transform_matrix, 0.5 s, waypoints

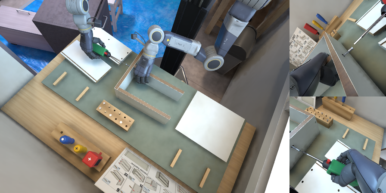R 418 -250 111, -43 27 -86, 90 9 -42, 36, tips 14 18 124, 22 69 125, 4 69 125, -12 69 122, -28 68 109. L 400 -5 70, -2 16 -99, -100 0 2, 10, tips 8 -34 123, 21 -59 125, 6 -58 125, -13 -57 122, -27 -57 109. Base. Camera 751 179 840, -33 -14 -93, -55 83 7
right matrix: 0.034 0.904 -0.427 0.418 0.959 0.091 0.270 -0.250 0.282 -0.419 -0.863 0.111; gripper: 0.036; thumb: 0.014 0.018 0.124; index: 0.022 0.069 0.125; middle: 0.004 0.069 0.125; ring: -0.012 0.069 0.122; little: -0.028 0.068 0.109
left matrix: -0.007 -1.000 -0.019 0.400 -0.987 0.004 0.163 -0.005 -0.163 0.020 -0.986 0.070; gripper: 0.010; thumb: 0.008 -0.034 0.123; index: 0.021 -0.059 0.125; middle: 0.006 -0.058 0.125; ring: -0.013 -0.057 0.122; little: -0.027 -0.057 0.109
base: 0.000 0.000 0.000

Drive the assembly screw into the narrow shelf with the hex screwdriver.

right matrix: 0.043 0.905 -0.423 0.415 0.961 0.079 0.265 -0.247 0.274 -0.418 -0.866 0.109; gripper: 0.022; thumb: 0.013 0.048 0.116; index: 0.021 0.053 0.121; middle: 0.004 0.061 0.123; ring: -0.012 0.062 0.120; little: -0.027 0.066 0.109
left matrix: -0.012 -1.000 -0.021 0.399 -0.986 0.009 0.166 -0.005 -0.166 0.023 -0.986 0.068; gripper: 0.000; thumb: 0.018 -0.081 0.094; index: 0.019 -0.031 0.111; middle: 0.005 -0.046 0.118; ring: -0.012 -0.051 0.120; little: -0.026 -0.055 0.109
